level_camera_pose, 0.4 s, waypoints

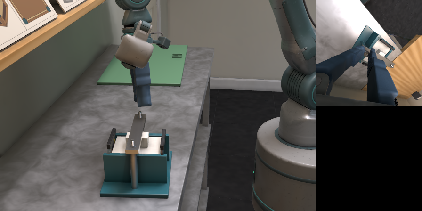R -44 418 958, 7 97 -23, 25 -24 -94, 14. Base. Camera 574, -1 41 91, 100 2 0
R489604490507597477525476406014 B500500500

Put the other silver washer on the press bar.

R489607488507597476525475407011 B500499500
